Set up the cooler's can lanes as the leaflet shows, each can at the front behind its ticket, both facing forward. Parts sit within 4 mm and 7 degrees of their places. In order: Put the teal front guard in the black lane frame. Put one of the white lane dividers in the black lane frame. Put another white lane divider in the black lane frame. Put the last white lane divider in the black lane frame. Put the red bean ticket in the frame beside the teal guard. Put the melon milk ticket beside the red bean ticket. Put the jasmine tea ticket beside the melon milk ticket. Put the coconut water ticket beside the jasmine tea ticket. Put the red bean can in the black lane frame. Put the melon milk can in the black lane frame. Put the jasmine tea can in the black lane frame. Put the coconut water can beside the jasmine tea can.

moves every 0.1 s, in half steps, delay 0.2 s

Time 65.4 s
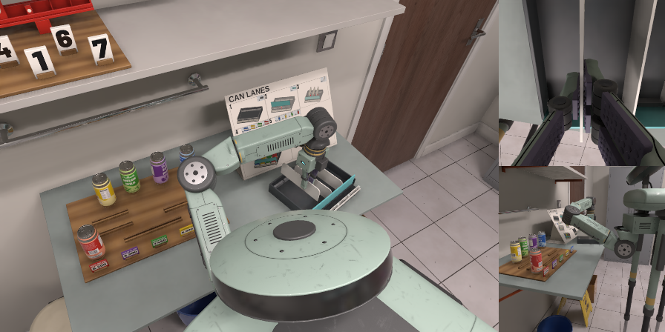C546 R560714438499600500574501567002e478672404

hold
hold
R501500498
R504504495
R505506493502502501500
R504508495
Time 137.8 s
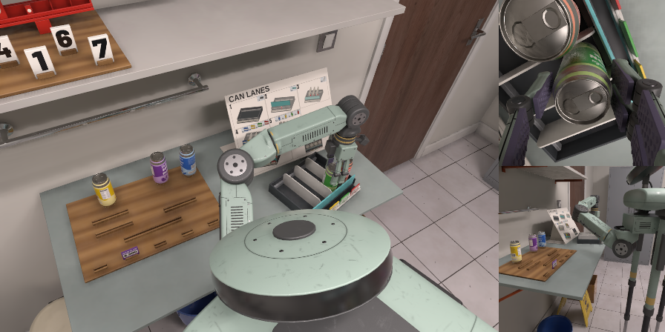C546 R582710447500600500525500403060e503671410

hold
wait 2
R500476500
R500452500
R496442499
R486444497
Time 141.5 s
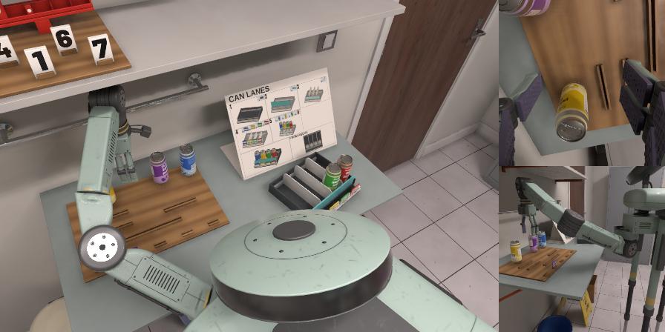C546 R421693430501600500525499403077e432673351

R427508495
R456512498
R480508501
hold
R501500503
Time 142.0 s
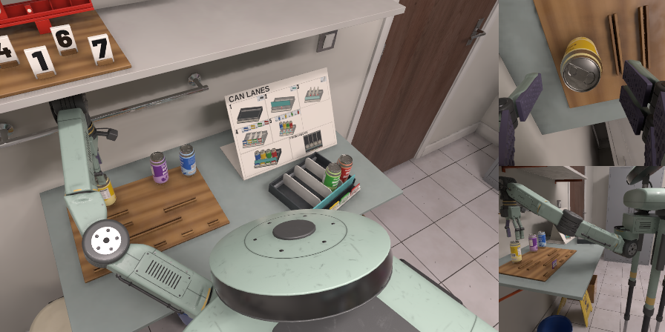C546 R401695428501600500525499403077e433673354

hold
R500502500
R503516499
R503534499502500501500
R503544499
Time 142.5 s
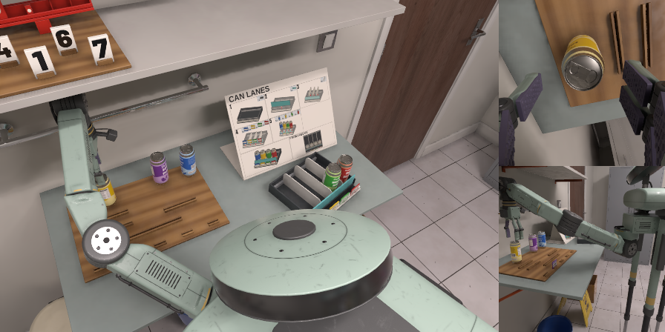C546 R401696429500600500525500403077e433674354

R500548500
R500544500
R500540500
R500522500
R500506500
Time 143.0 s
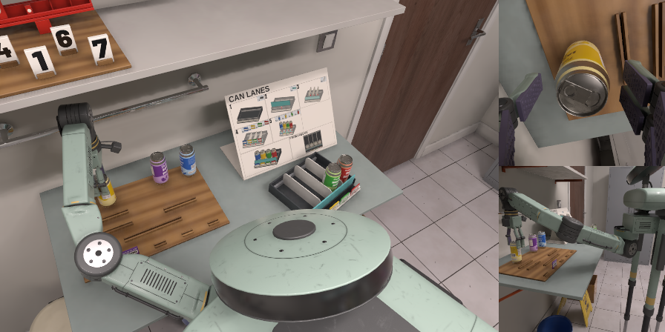C546 R401708428500600500525500403077e429679349

hold
R500500500500500500467
hold
hold
hold
hold
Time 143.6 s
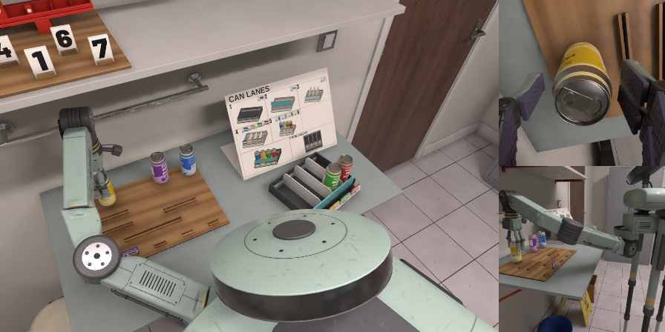C546 R401709428500600501525501403070e429681348

hold
hold
hold
R500500500500500500492
hold
hold
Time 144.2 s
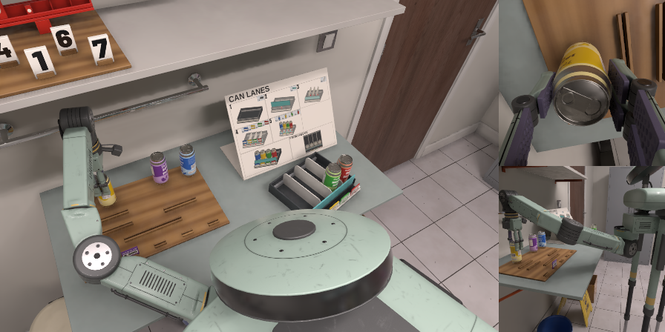C546 R401709428500600500525501403050e429681348

hold
hold
R500484500
R502466501
R511448500500506500500
R524436499500514500500
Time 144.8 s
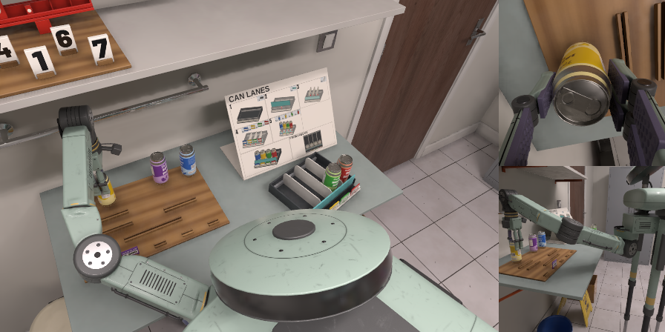C546 R401708428500600500525500403050e429680349

R550438498500522500500
R576442497500528500500
R595456498500532500500
R605470500500534500500e508478486
R606484503498534499500e507484492
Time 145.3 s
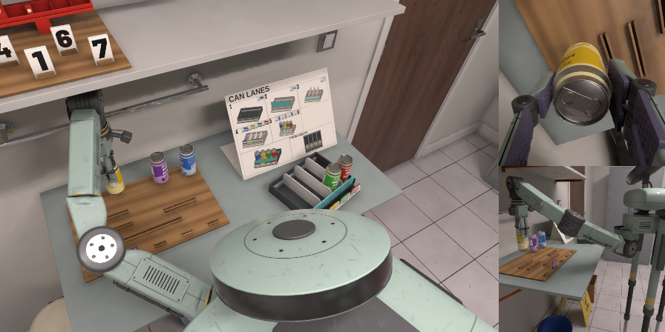C546 R414692428499600501508501400050e432673350

R606490505498536499500e506492502
R600496507499538497500e503498510
R596498507499538497500
R596500507501538498500
R593502508500536500500
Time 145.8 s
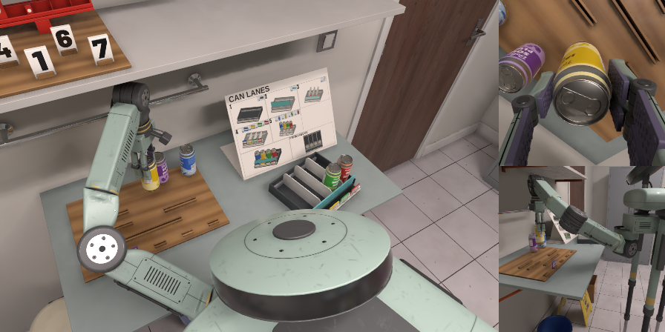C546 R441689429499600500474500403050e434670348

R591502508500536500500
R590502507499538497500
R585502507499536497500
R587502508500536500500
R585500507500536500500
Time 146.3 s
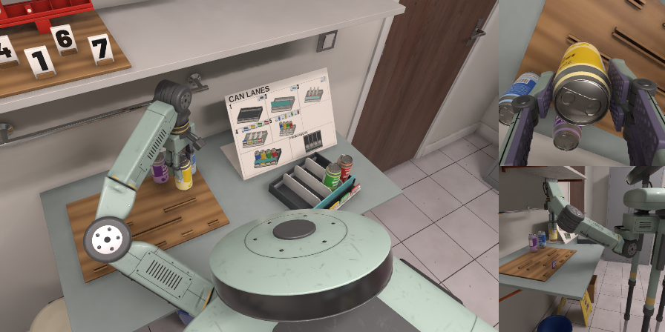C546 R466690431500600500443500418050e435670355

R585500507501538498500
R585500507501536498500
R585502507500536500500
R586502505500536500500
R586502505500536500500
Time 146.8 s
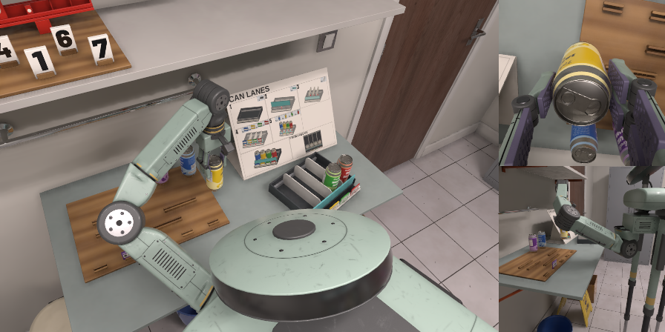C546 R489691432500600500419500442050e440669366

R586500505500538500500
R588500506500538500500
R588500506501536498500
R590502507499536497500
R594502506498536499500
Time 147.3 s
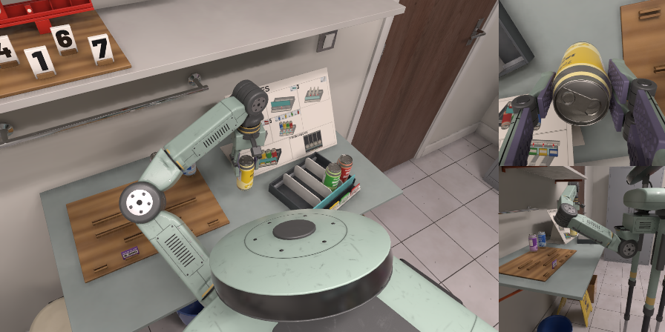C546 R512691434499600500404499473050e449669380

R596500507500536500500
R600500507503536499500e565492547
R603502506501536498500e571492545
R607502507500534500500
R606502509500532500500
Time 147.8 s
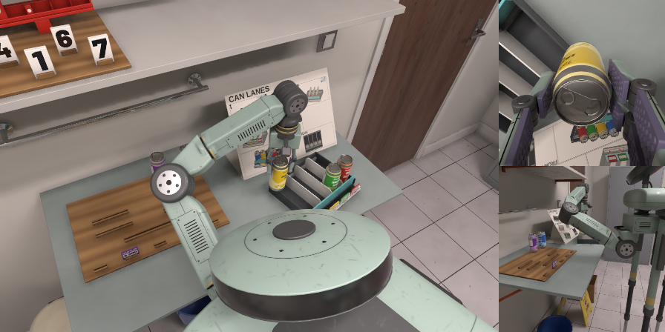C546 R539692436500600500400500507050e465668394

R605502506501530498500
R598504506501528498500
R576506504503520499500
R551508502503512499500
R525504503501506498500
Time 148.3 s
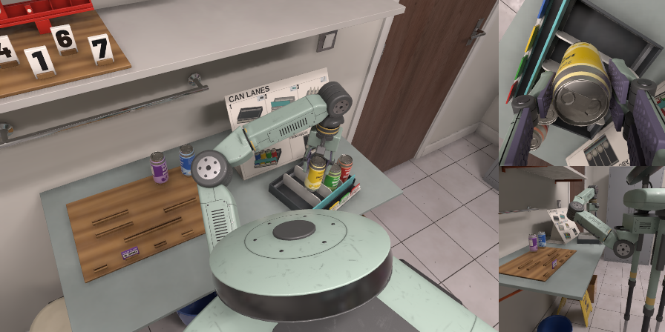C546 R566693437499600499406500535050e488667405

hold
hold
hold
R501518498500498500500
R501536498
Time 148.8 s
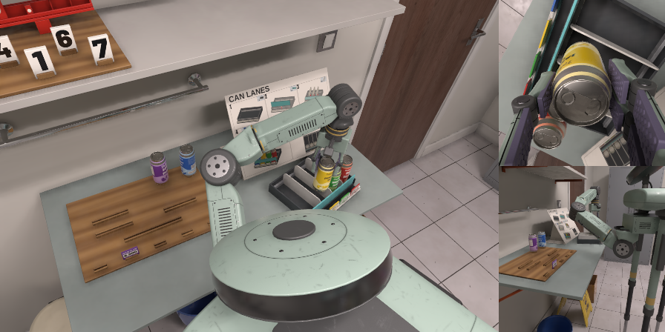C546 R571694438500600500408500539050e494668407

R500548500
R500548500
R500542500
R500534500
R498524499
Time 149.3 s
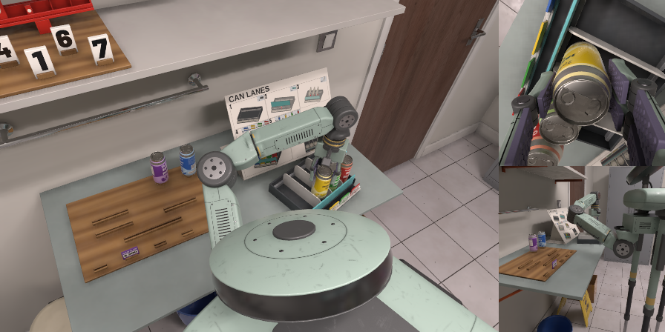C546 R571705437500600500408500538050e491672408

R500516500
R500506500
hold
hold
R500500500500500500517
hold
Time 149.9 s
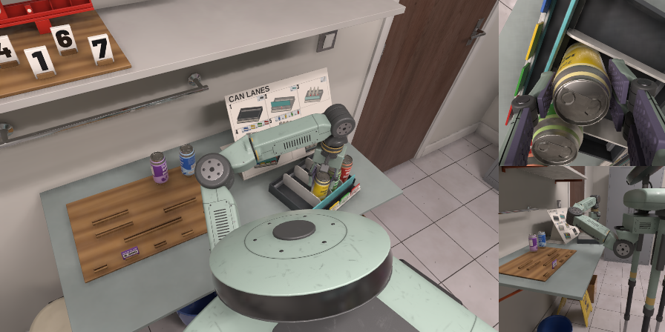C546 R571710437500600500407500538050e489675409

hold
hold
hold
hold
hold
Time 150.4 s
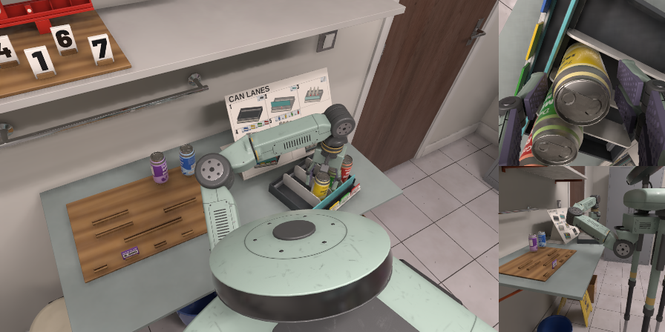C546 R571710437500600500407500538067e489675409

hold
R500478500
R500454500
R498438499500498500500
R491438501
R472442506500494500500
R449452510500492500500
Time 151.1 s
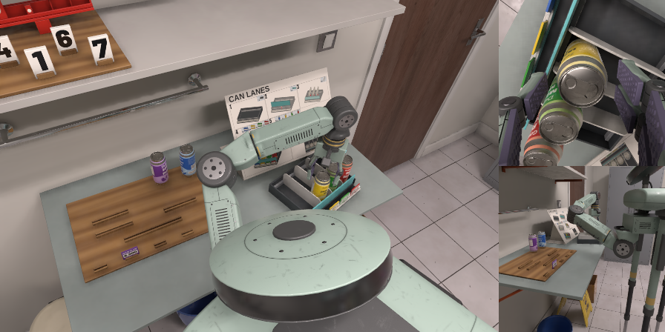C546 R571702437500600500407500537067e491671408

R424466518500488500500
R406478521500486500510
R396486524500484500500
R397492522499484502500
R399498523499482502500
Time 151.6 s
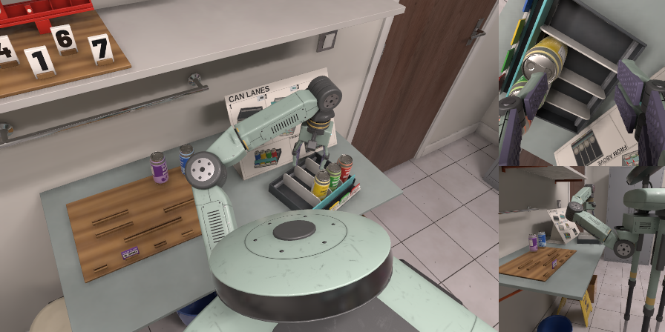C546 R555690441501600500404501529069e482667403

R396502524499482502500e440502466
R399504523500482500500e445504466
R397504522500482500500
R399506523499484502500
R396506524501484503500
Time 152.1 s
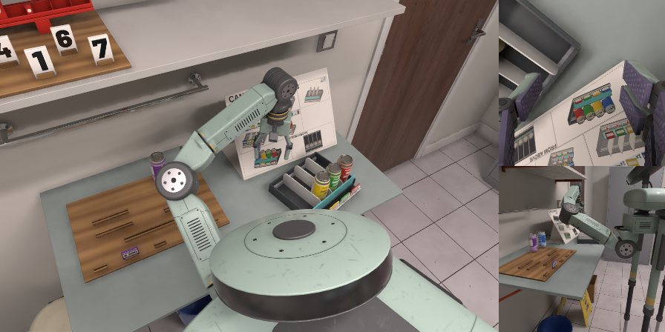C546 R527690448501600500401501513077e466669395

R399506523501484503500
R396506524499486502500e467502470
R398506525500490500500e472498472
R398504525500492500500e477502476
R394506523e481504482
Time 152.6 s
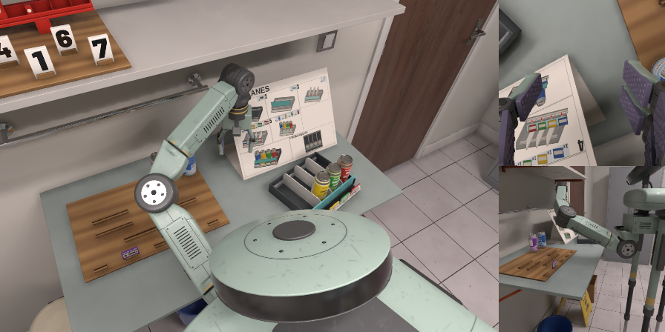C546 R500691454500600500400500498077e455671388

R399508523e485504483
R399508523
R410508521
R434512515
R461514511
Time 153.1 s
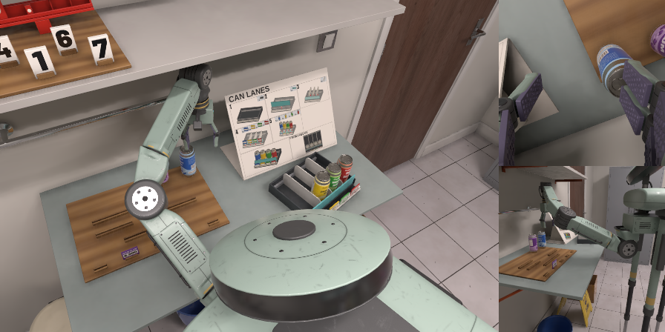C546 R472693461501600499400501495077e450672383

R483510506
hold
hold
hold
R500516500502500501500
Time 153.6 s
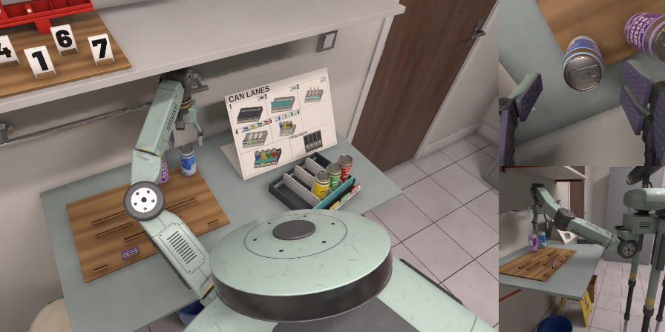C546 R462696463501600499400501495077e449674383

R500534500
R498546499502500501500
R500548500
R500544500
R500538500
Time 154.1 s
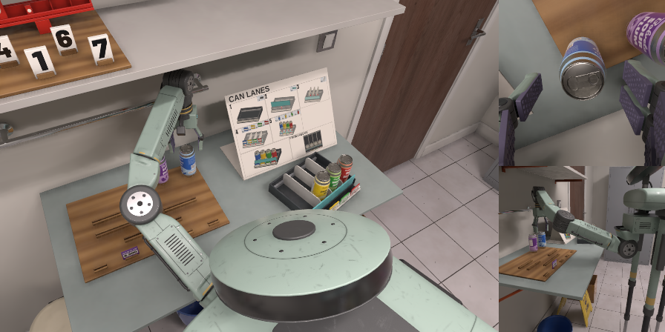C546 R462701463500600501400500495077e446677382

R500524500
hold
hold
R500498500500500500467
hold
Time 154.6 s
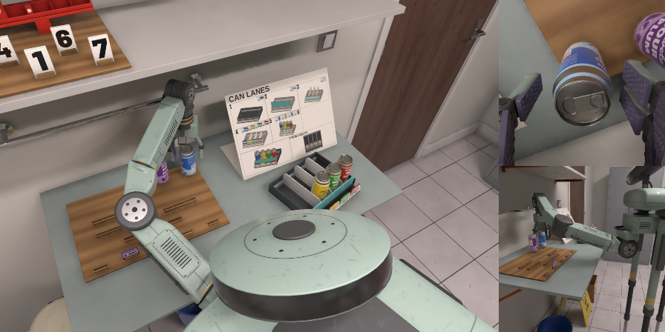C546 R462709463500600501400500495077e443681380

hold
hold
hold
hold
hold
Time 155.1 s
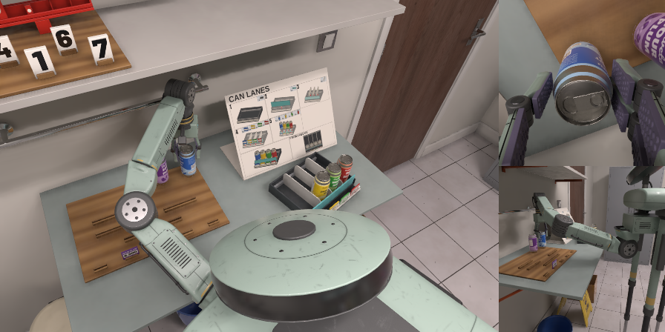C546 R462709463500600501400500495053e443681380

hold
R500500500500500500492
hold
hold
hold
